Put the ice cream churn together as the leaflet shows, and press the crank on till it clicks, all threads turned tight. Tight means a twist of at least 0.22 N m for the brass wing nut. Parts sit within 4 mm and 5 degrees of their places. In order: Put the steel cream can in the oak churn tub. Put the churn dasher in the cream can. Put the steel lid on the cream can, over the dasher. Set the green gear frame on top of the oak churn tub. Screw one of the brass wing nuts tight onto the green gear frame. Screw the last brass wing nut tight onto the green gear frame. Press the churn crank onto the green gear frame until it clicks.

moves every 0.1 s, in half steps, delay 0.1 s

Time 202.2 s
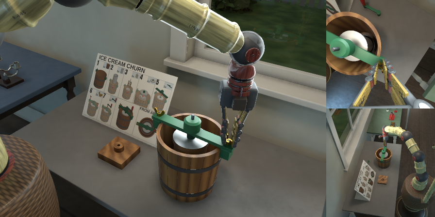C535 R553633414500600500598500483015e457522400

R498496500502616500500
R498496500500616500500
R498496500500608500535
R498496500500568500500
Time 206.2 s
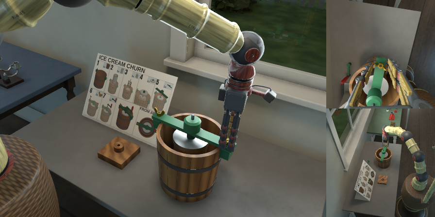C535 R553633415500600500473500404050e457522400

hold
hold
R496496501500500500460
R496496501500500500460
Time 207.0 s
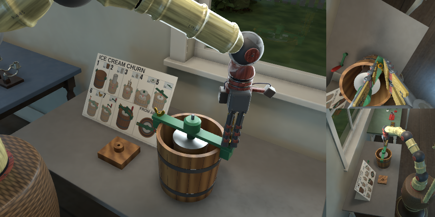C535 R553633414500600500494500400017e457522400

hold
hold
hold
hold
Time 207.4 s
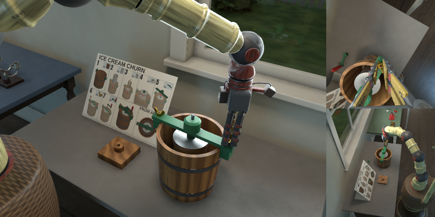C535 R553633415500600500494500400015e457522400

hold
hold
R498494500502548500500
R498494500502594500500
R498496500502614500500
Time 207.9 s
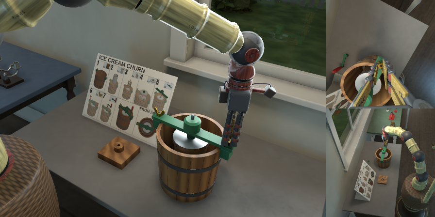C535 R553633415500600500482500402015e457522400

R498496500500614500500
R498496500502616502500
R498496500502616502500
R498496498502616500500
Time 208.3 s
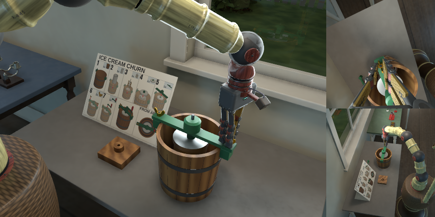C535 R553633415500600501410500456015e457522400

R498496498500616500500
R498496498502616502500
R498496498502616502500
R496496499502616502500
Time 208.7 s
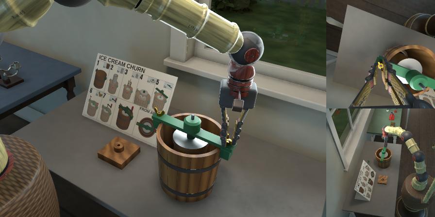C535 R553633415500600500404500528015e457522400

R496496501502616500500
R496496501502614500500
R496496501502614502500
R496496501502616500500
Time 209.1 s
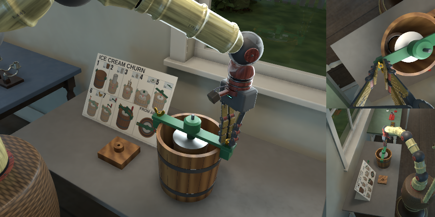C535 R553633414500600500456500590015e457522400

R496496501502616500500
R496496501504616499500
R496496501504616499500
R496496501502616500500
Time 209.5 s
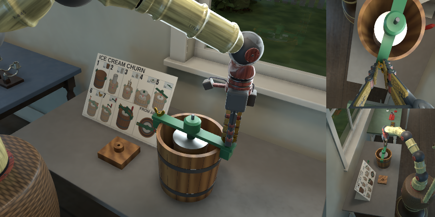C535 R553633414500600499537501593015e457522400

R496496501502616500500
R496496501502616500500
R496496501502616500500
R496496501502616498500
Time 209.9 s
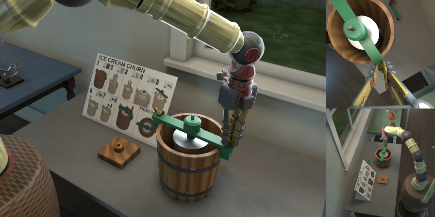C535 R553633414499600499597501524015e457522400

R496496501502616498500
R496496501502616498500
R496496501502614498500
R498496500502614498500
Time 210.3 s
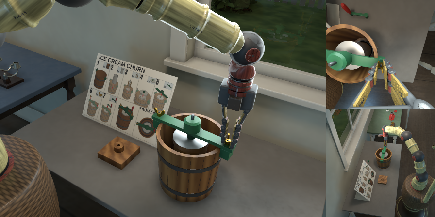C535 R553633414499600500588501453015e457522400

R498496500502608500535
R498496500502570500500
R498496500500528498500
hold
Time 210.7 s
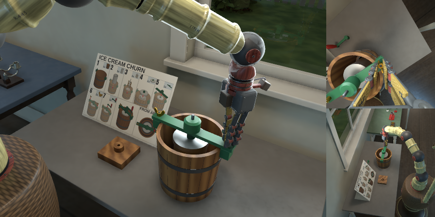C535 R553633415499600501537501407015e457522400

hold
hold
R496496499
hold
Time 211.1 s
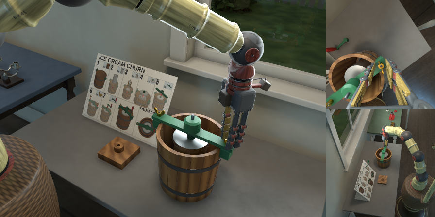C535 R553633415500600500535500406044e457522400

hold
hold
R498496498500492500500
R498496498500456500500
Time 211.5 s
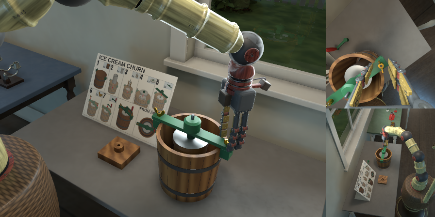C535 R553633415500600500535500406050e457522400

R498496498500418500500
R496496499500398500500
R498496498500394500500
R498496498500394498500
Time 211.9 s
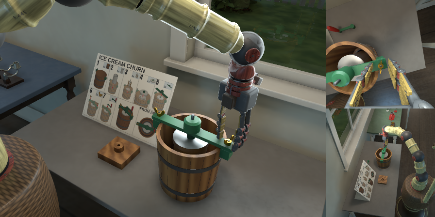C535 R553633415500600500575500434050e457522400

R498496498500392498500
R496496499500392500500
R496496501500394500500
R498496500500394500500
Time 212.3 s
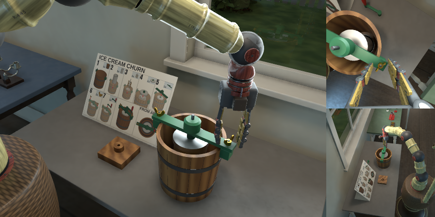C535 R553633415500600500600500506050e457522400

R498496498500394500500
R496496499500392500500
R496496499500392498495
R496496499500394498500
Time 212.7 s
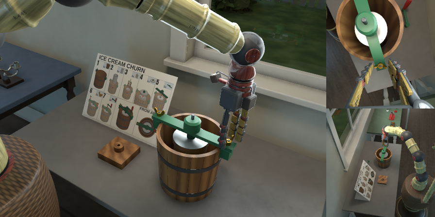C535 R553633415500600501560500580050e457522400

R496496499500402498500
R498496498500436500500
hold
R498498498500496500500
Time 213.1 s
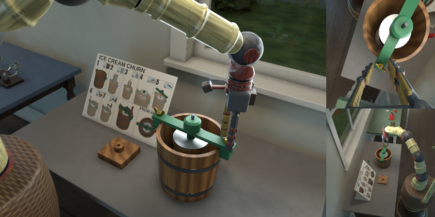C535 R553633414500600501507499600045e457522399

R496496499500500500460
R496496499500500500460
R498496500500500500460
R498496500500500500465
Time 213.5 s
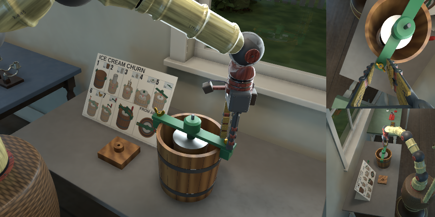C535 R553633414500600501506499600031e457522399

Re501516504
hold
hold
hold
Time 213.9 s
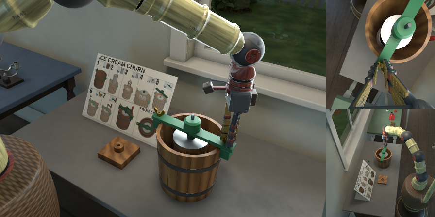C535 R553633414500600501506499600016e457523399

hold
hold
hold
hold
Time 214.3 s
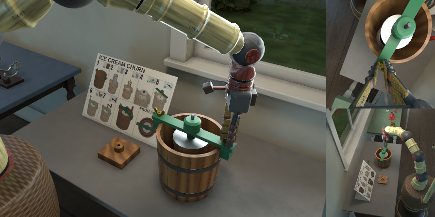C535 R553633414500600500506500600015e457523399

R496494501500546500500
R496494501500592500500
R496494501500614500500
R496494501500616500500
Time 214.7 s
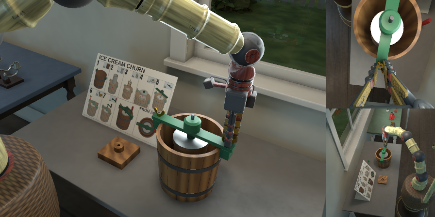C535 R553634414500600500546500589015e457522400

R496494501502616500500
R496494501502616500500
R496494501502616500500
R496494501502608500500
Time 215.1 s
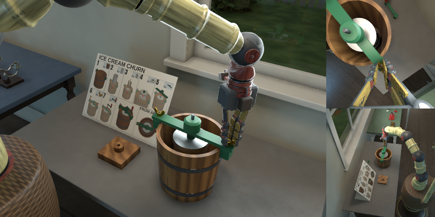C535 R553634414500600500599500515015e457522400

R496494501502570500500
hold
hold
hold
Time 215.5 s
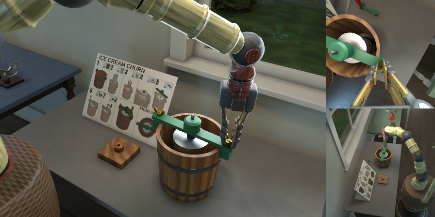C535 R553634414499600500599501486015e457522400

R496494501500524498500
R496494501500540498500
R496494501502532498500
Re504514501
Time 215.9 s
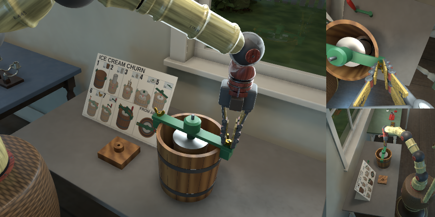C535 R553634415499600500595501470015e457522400

hold
R496494501500506498500
hold
hold
R496494501502504498528
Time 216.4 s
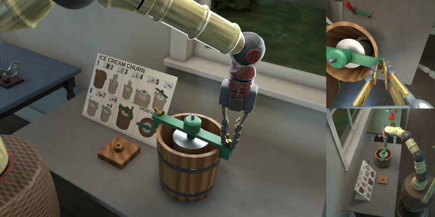C535 R553634415499600500595501469015e457523400

hold
hold
R496494501500504498500
hold
